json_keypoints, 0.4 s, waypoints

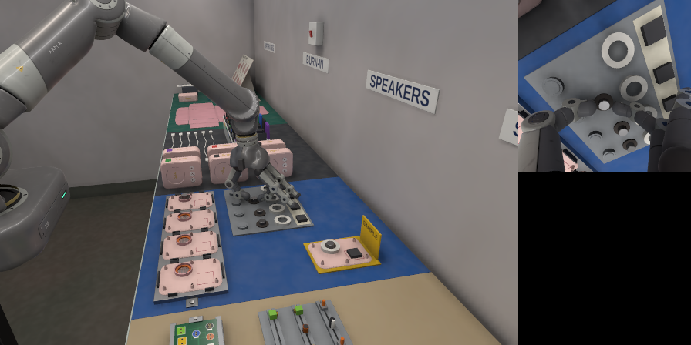R 616 232 814, 7 -5 -100, 83 -56 8, 24, tips 0 -25 158, 30 122 159, 0 22 160, -30 125 157. Base. Camera 419 -644 1307, 22 89 -41, 97 -25 -2
{"arm": {"points": [607.9, 237.8, 933.8, 598.0, 244.4, 812.3, 634.7, 219.7, 816.1], "thumb": [0.0, -25.2, 157.9], "index": [30.3, 121.9, 159.5], "middle": [0.0, 22.5, 160.0], "ring": [-30.3, 124.6, 157.1]}, "base": [0.0, 0.0, 0.000]}

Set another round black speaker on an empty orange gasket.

{"arm": {"points": [607.9, 237.9, 933.8, 603.9, 240.5, 812.9, 628.7, 223.9, 815.5], "thumb": [0.0, -18.3, 157.9], "index": [30.3, 125.8, 155.6], "middle": [0.0, 13.9, 160.1], "ring": [-30.3, 124.6, 157.3]}}
